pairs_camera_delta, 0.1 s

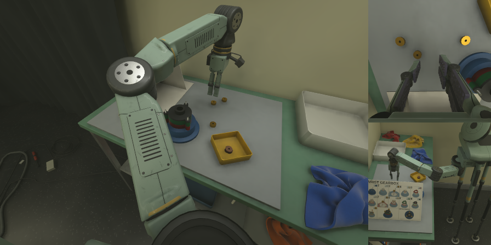R 133 -144 619, 0 72 70, -44 62 -64, 38. Base. Head 18 45. Camera 460, 0 -71 -71

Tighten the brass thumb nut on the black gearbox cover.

position x=+43 y=-11 z=+41 rotation rx=+1.0 ry=-6.4 rz=-6.4 | base forward=+0 left=+0 turn_left=+0.0 | head pan=-0.1 tilt=+0.0
